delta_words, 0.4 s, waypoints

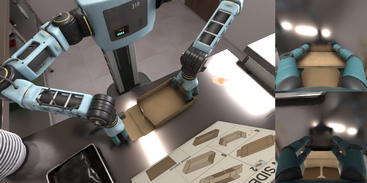R -124 584 160, 1 100 0, -53 1 85, 58, tips 18 -37 131, 19 37 131, -19 38 131, -19 -37 131. L 172 600 344, 4 100 2, 53 0 -85, 59, tips 19 37 131, 19 -38 131, -19 -38 131, -19 38 131. Base. Camera 617, -6 86 50, 100 7 0

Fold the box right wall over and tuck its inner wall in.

R right 1 down 18 near 1 tipaway 0t500500500i500500500m500500500r500500500 L right 1 down 16 away 1 tipaway 1 tipright 1 open 1t500501500i500499500m500501502r500501502 B500500500
